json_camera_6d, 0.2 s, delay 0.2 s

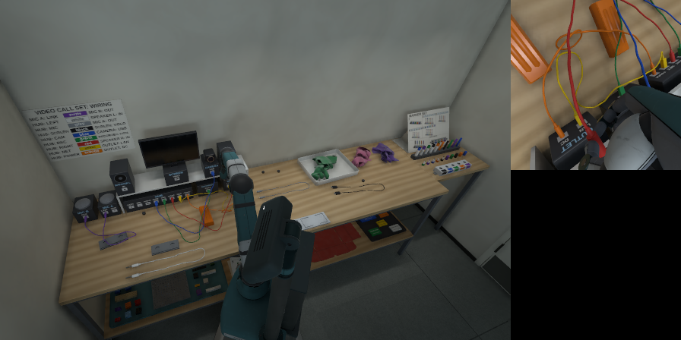R -135 29 1636, 40 12 91, -72 65 23, 3, tips 18 34 106, 18 58 108, 7 45 62. Base. Camera 1282, 3 -75 -66
{"arm": {"position": [-0.135, 0.029, 1.636], "rotation": [0.562, 0.751, -0.346, -0.724, 0.649, 0.234], "gripper": 0.003, "thumb": [0.018, 0.034, 0.106], "index": [0.018, 0.058, 0.108], "middle": [0.007, 0.045, 0.062]}, "base": [0.000, 0.000, 0.000]}

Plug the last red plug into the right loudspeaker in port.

{"arm": {"position": [-0.137, 0.026, 1.641], "rotation": [0.534, 0.739, -0.411, -0.732, 0.647, 0.214], "gripper": 0.000, "thumb": [0.018, 0.037, 0.105], "index": [0.019, 0.054, 0.106], "middle": [0.007, 0.044, 0.063]}, "base": [0.000, 0.000, 0.000]}
